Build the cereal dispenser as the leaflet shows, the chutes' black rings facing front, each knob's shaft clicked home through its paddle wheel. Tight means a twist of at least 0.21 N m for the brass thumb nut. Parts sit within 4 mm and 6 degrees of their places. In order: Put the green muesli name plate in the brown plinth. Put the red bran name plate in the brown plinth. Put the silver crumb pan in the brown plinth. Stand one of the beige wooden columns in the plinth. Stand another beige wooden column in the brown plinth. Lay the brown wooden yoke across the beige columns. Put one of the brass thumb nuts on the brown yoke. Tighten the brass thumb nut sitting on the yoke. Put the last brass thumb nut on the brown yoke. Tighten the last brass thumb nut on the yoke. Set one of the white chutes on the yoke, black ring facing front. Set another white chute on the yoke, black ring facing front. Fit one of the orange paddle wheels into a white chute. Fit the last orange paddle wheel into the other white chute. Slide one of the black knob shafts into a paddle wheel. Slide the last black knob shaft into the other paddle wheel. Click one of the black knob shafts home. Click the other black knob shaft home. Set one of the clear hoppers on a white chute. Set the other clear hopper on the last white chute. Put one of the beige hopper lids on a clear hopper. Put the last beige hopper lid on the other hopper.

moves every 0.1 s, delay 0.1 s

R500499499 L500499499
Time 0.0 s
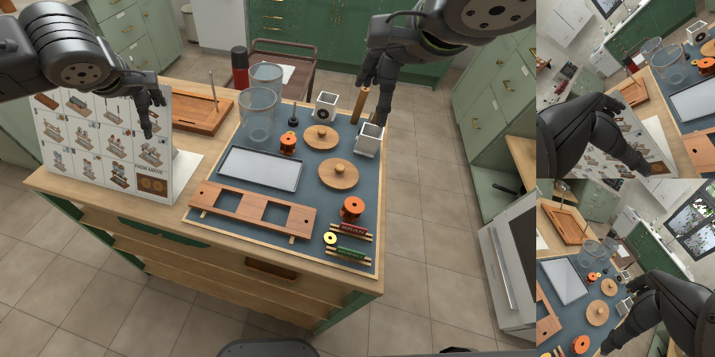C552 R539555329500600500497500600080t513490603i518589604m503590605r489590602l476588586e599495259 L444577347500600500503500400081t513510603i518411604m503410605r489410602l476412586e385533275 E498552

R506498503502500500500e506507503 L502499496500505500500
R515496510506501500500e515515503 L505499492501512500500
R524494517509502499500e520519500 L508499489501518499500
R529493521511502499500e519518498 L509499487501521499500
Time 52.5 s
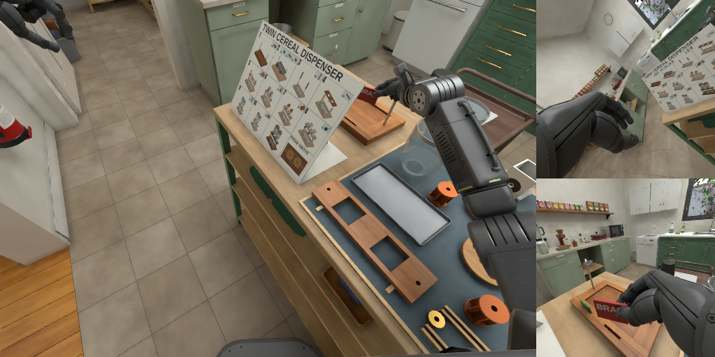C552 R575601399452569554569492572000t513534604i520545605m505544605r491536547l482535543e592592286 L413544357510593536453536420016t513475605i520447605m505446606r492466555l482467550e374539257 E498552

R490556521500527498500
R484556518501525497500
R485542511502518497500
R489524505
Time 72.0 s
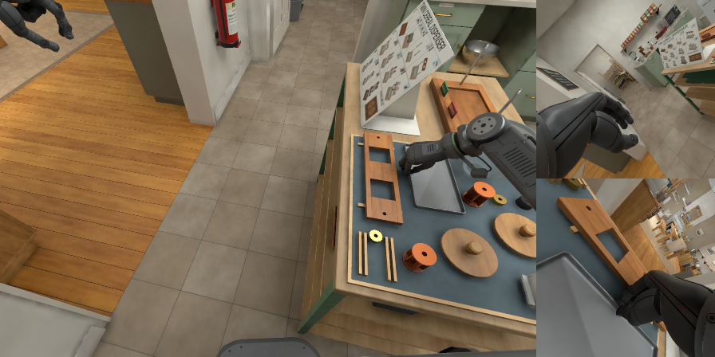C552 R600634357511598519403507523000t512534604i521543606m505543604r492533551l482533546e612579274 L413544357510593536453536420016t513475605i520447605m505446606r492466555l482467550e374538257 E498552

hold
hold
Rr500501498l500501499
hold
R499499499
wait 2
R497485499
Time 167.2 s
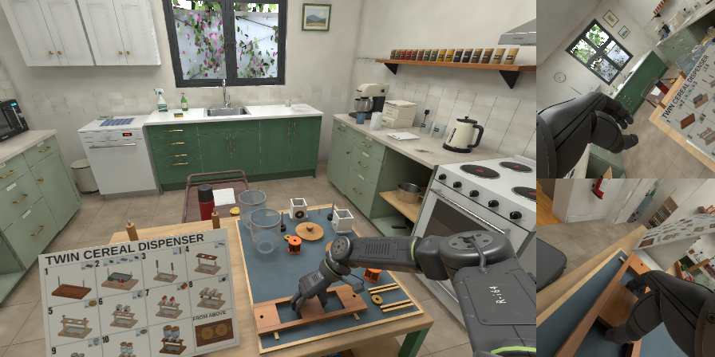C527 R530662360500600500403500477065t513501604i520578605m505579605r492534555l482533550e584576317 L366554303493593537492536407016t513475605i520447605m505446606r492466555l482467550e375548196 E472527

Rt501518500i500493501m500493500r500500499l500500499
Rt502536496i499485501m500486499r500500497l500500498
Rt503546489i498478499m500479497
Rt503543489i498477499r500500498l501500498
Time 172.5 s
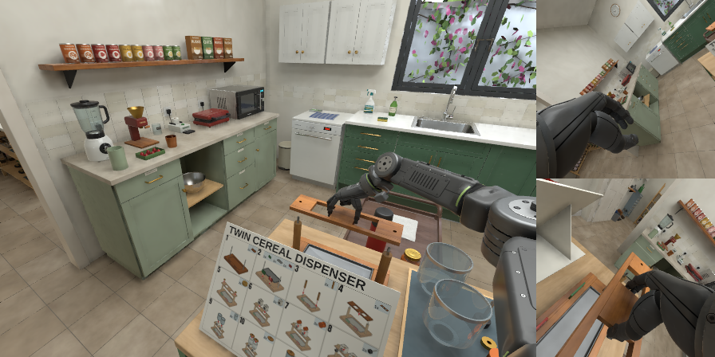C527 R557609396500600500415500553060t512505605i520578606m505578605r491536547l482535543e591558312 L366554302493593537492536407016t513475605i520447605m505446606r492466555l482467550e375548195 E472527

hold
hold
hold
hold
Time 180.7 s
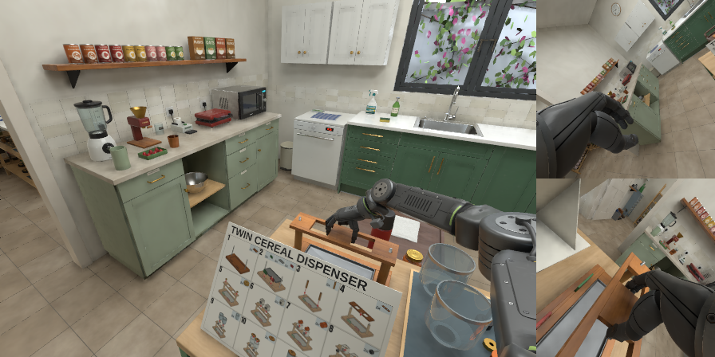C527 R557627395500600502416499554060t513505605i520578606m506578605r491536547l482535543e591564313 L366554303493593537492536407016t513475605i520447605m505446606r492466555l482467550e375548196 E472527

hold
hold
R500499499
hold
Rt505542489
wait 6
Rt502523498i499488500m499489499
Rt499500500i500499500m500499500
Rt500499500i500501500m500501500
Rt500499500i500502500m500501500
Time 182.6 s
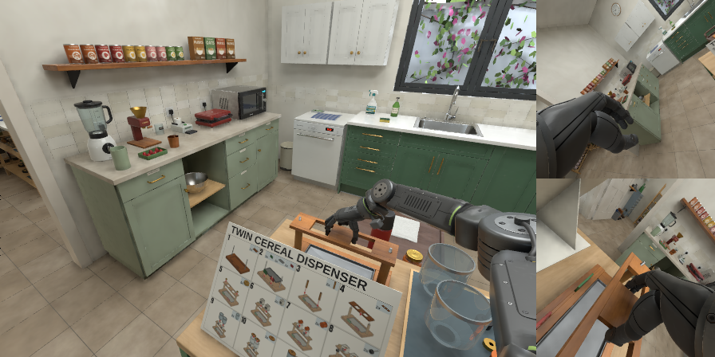C527 R557627395500600502416499554071t513499604i520583605m506583606r491536547l481534543e591565313 L366554303493593537492536407016t513475605i520447605m505446606r492466555l482467550e375548196 E472527

Rt500490499i500506499r500498506l501499505
Rt500496500r500500503l501500503
Rt500501501r500500503l500500502
Rm500499500l500500501
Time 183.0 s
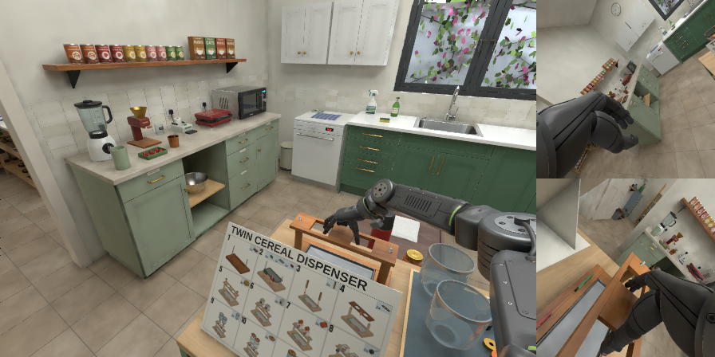C527 R557627395500600502416499554080t513490603i520589604m506590605r491535553l482534548e591565313 L366554303493593537492536407016t513475605i520447605m505446606r492466555l482467550e375548196 E472527

Ri499498501m500498500r500500502l500500501
Rl500500501
hold
Rr500499501
Rl501500501
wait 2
R500490498l500499500
R500480498
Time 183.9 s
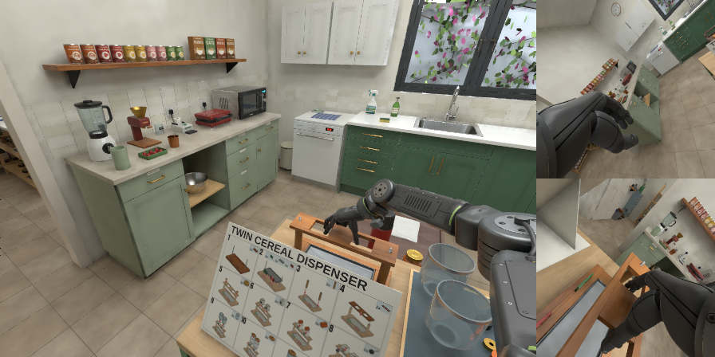C527 R557627395500600502416499554080t513491604i520588605m506588605r491534555l482533550e592564313 L366554303493593537492536407016t513475605i520447605m505446606r492466555l482467550e375548196 E472527

R498470497500501500500
R496467494500502500500
R487468488500506500500
R481473483499510501500
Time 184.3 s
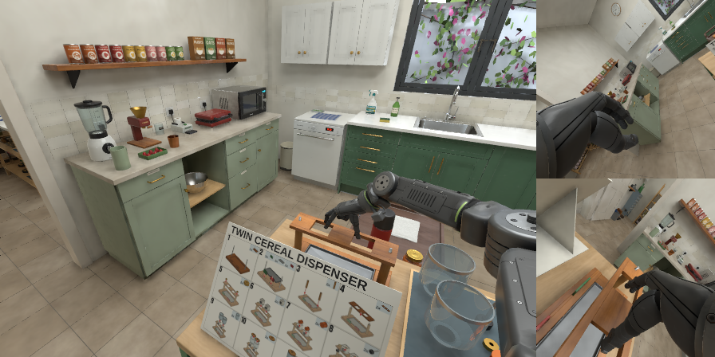C527 R556618394500600502417499555080t513491604i520587605m506588605r491534555l482533550e594561311 L366554303493593537492536407016t513475605i520447605m505446606r492466555l482467550e375548196 E472527

R482481485499509501500
R489489490
hold
R499498498500501500500
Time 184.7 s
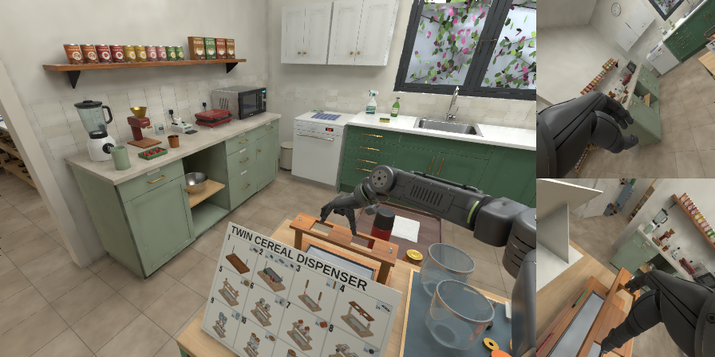C527 R551613391500600501422499562080t513491604i520587605m506588605r491534555l482533550e597560308 L366554303493593537492536407016t513475605i520447605m505446606r492466555l482467550e375548196 E472527

hold
hold
hold
hold
Ri499500500m499494500
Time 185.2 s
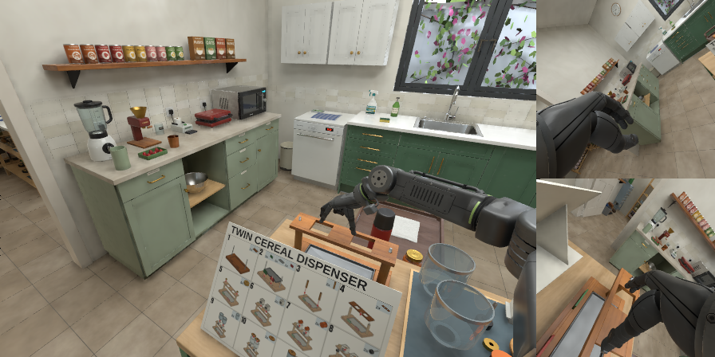C527 R551612390500600501422499563080t513491604i520587605m506588605r491534555l482533550e597560308 L366554303493593537492536407016t513475605i520447605m505446606r492466555l482467550e375548196 E472527

Rt500499500i497501500m499475495
Ri495501499m499456478
Rt500499499i495501499m500459465
Rt500499500i498502499m500477466
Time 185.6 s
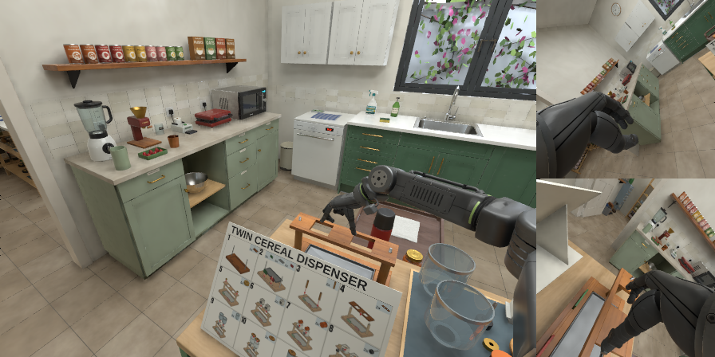C527 R551613390500600501422499563061t513491604i515585605m504544584r491534555l482533550e597560308 L366554303493593537492536407016t513475605i520447605m505446606r492466555l482467550e375548196 E472527

Ri498504499m500493482
Rm501498494
Rm501500496
B500500499
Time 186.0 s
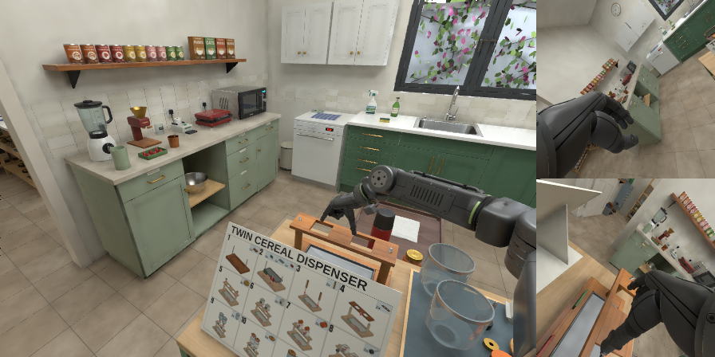C527 R551613390500600501422499563060t513490603i513589604m505536565r491534555l482533550e597560308 L366554303493593537492536407016t513475605i520447605m505446606r492466555l482467550e375548196 E472527

B499499492
B497497480
B494494465
B492493452
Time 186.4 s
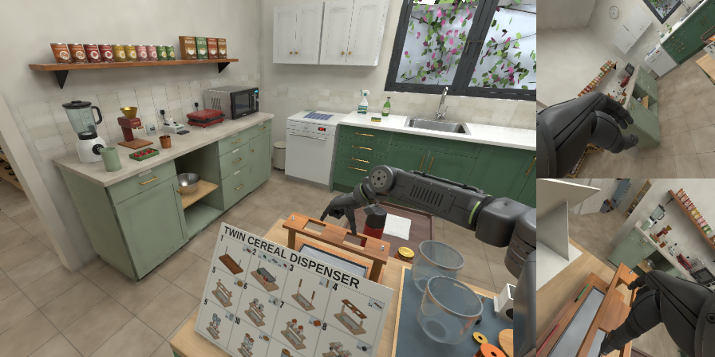C527 R552612390500600501422499563061t513490603i513589604m506537563r491534555l482533550e599560308 L367554303494593537492536407016t513475605i520447605m505446606r492466555l482467550e376548196 E472527

B491491442
B490490434
B489489430
B488490428
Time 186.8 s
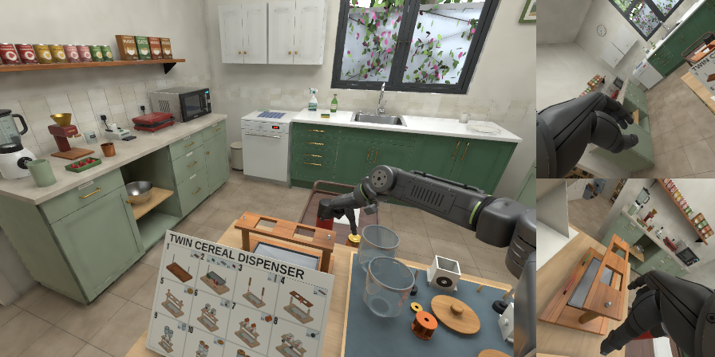C527 R551613390500600501422499563061t513490603i513589604m506537563r491534555l482533550e597560308 L366554303493593537492536407016t513475605i520447605m505446606r492466555l482467550e375548196 E472527

B489490430
B490491435
B491491444
B492493454
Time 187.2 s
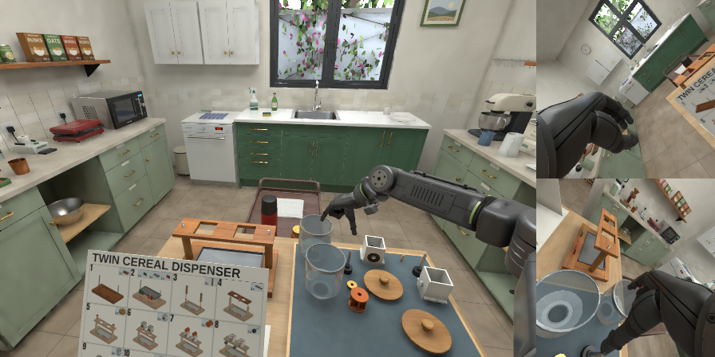C527 R551613390499600501422499563061t513490603i513589604m506537563r491534555l482533550e597560308 L366554303493593537492536407016t513475605i520447605m505446606r492466555l482467550e374548196 E472527

B495495466
B497497480
hold
hold
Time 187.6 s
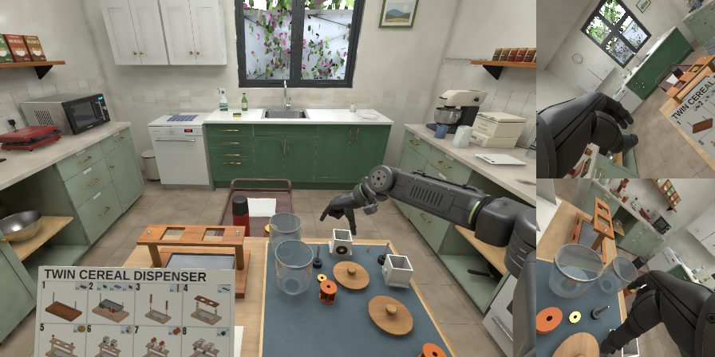C527 R551613390499600501422499563061t513490603i513589604m506537563r491534555l482533550e597560308 L366554303493593537492536407016t513475605i520447605m505446606r492466555l482467550e374548196 E472527

hold
hold
hold
hold
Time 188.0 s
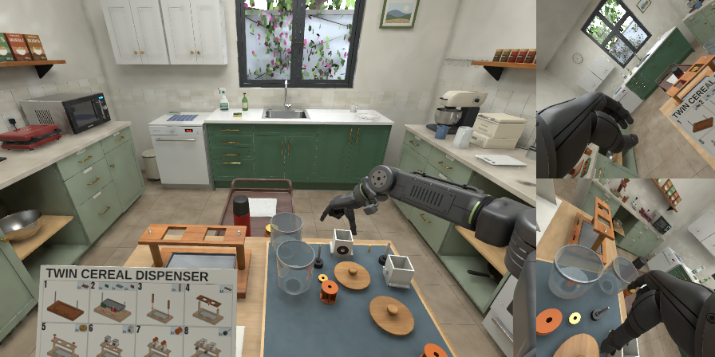C527 R551612390500600501422499563061t513490603i513589604m506537563r491534555l482533550e598560308 L366554303493593537492536407016t513475605i520447605m505446606r492466555l482467550e375548196 E472527

hold
hold
hold
hold
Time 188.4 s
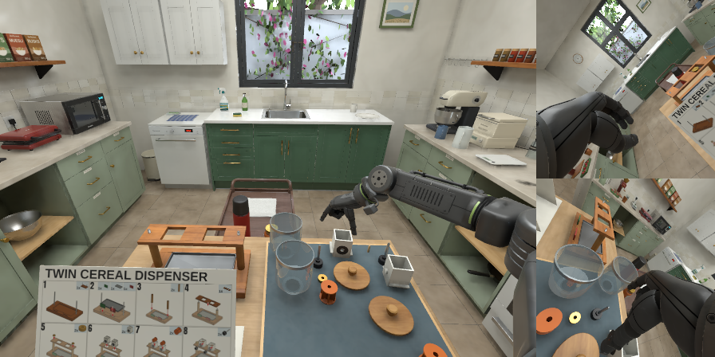C527 R551613390500600501422499563061t513490603i513589604m506537563r491534555l482533550e597560308 L366554303493593537492536407016t513475605i520447605m505446606r492466555l482467550e375548196 E472527

hold
hold
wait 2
R497516496500502500500t500506501i500493502
R493534494500503500500t500512501i500487502
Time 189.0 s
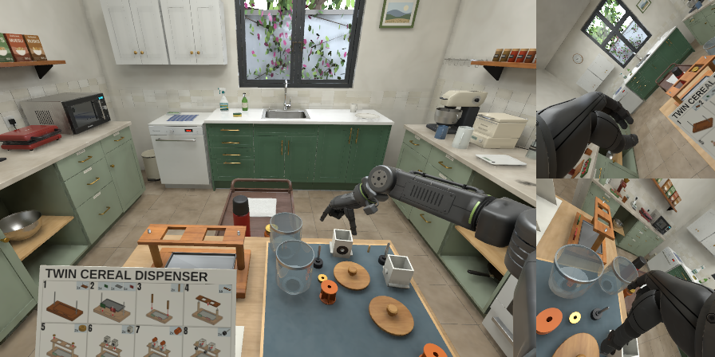C527 R551614390500600501422499563058t513491604i513587604m506537563r491534555l482533550e597560308 L366554303493593537492536407016t513475605i520447605m505446606r492466555l482467550e375548196 E472527

R491548492500504500500t500515501i500484501
R490554491500505500500t500512500i500488500
R490555491500505500500t500511500i500490500
R489555491499505500500t500514499i500487499m500500499
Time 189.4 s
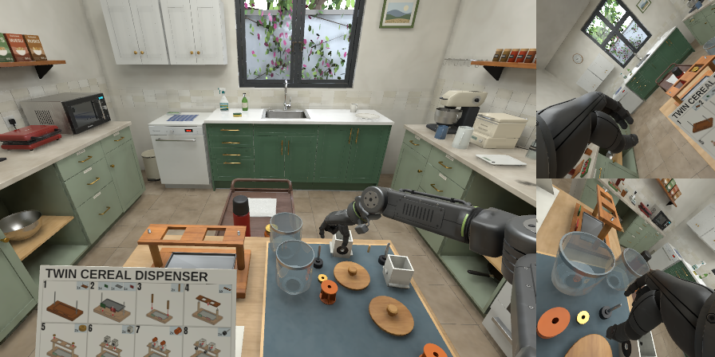C527 R548630388500600501425499567033t513508605i513570606m506537563r491534555l482533550e596564309 L366554303493593537492536407016t513475605i520447605m505446606r492466555l482467550e375548196 E472527

R489555491499505500500t500502500i500499500
R490553491500505500500t500508499i500492499e486512510
R493538493500504500500t500498500i500503500e488509509
R497521495m500500501
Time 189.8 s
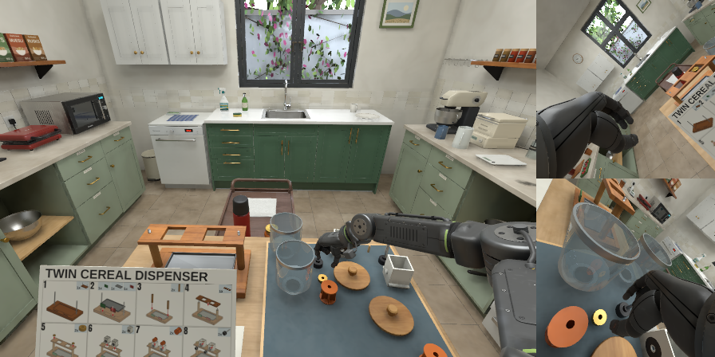C527 R545647386500600500429500570021t513516604i513562605m506537562r491534555l482533550e592568312 L366554303493593537492536407016t513475605i520447605m505446606r492466555l482467550e375548196 E472527

R499508497
hold
hold
hold
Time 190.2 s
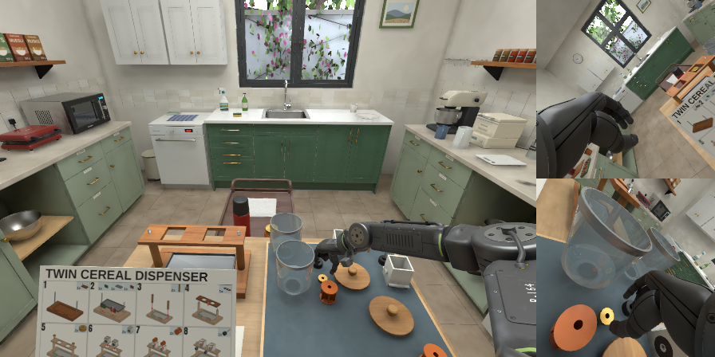C527 R544649385500600500430500571026t513513604i513566605m506537563r491534555l482533550e592569313 L366554303493593537492536407016t513475605i520447605m505446606r492466555l482467550e375548196 E472527

hold
hold
hold
R500499500
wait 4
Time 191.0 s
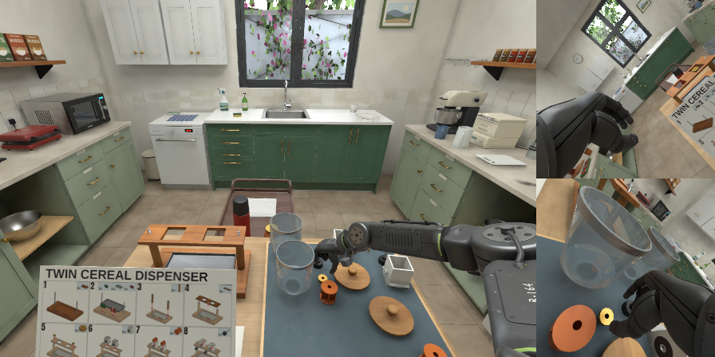C527 R544649386500600500430500571026t513513604i513566605m506537563r491534555l482533550e592569313 L366554303493593537492536407016t513475605i520447605m505446606r492466555l482467550e375548196 E472527

R501512498
R501524498
R502531498
R501531498
R501526498501500500500
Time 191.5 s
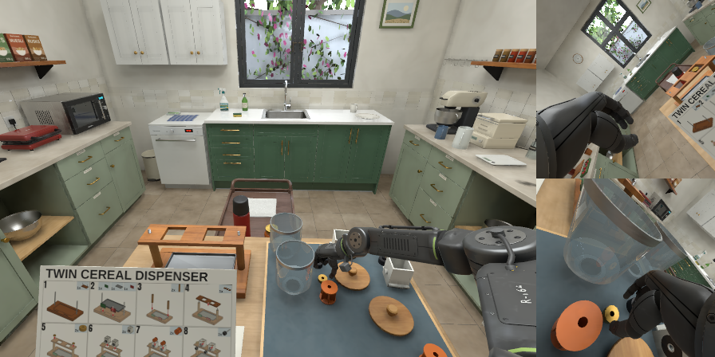C527 R544656385500600500430500571026t513513604i513566605m506537563r491534555l482533550e589573314 L366554303493593537492536407016t513475605i520447605m505446606r492466555l482467550e375548196 E472527

R500520499
R501512499
hold
hold
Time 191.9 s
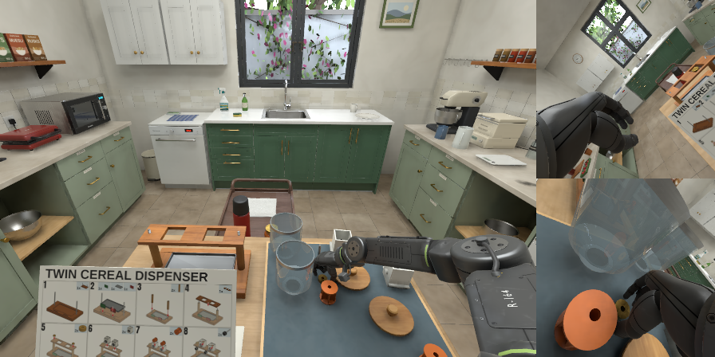C527 R545662385500600500430500571026t513513604i513566605m506537563r491534555l482533550e588576314 L366554303493593537492536407016t513475605i520447605m505446606r492466555l482467550e375548196 E472527

R500500499
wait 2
Rt500505500i500495500
hold
Rt500505500i500495500
